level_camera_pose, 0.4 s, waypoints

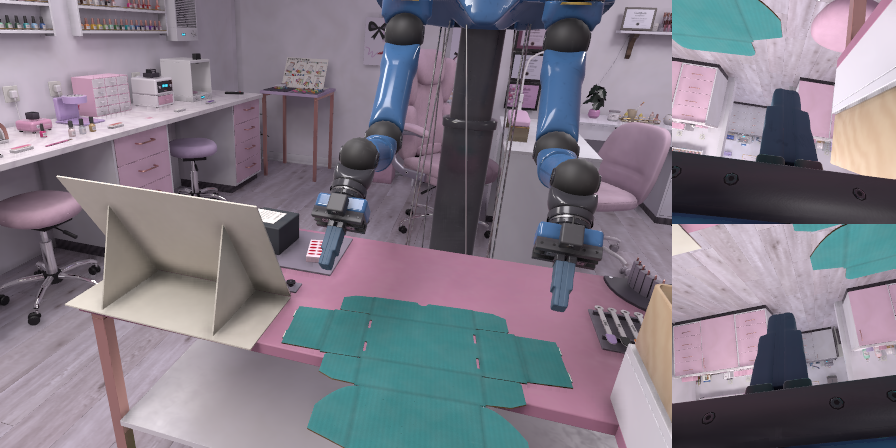R -2 381 737, -25 67 -69, 94 0 -34, 0. L 359 376 618, -27 67 -69, 93 1 -36, 0. Base. Camera 546, 1 39 92, 100 -4 0
R500595434475567431594500466000 L590594404473567431593501464000 B500500500

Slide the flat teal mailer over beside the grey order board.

R497593423474567430594500465000 L590594404473567430593500464000
